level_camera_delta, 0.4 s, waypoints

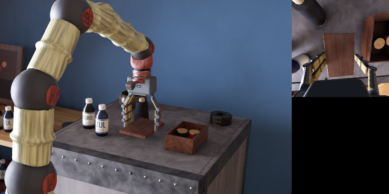R 10 591 1610, 4 100 -2, 90 -5 -43, 100. Camera 651, 1 29 96, 100 -4 0

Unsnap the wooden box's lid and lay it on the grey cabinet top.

R500542500501500501496
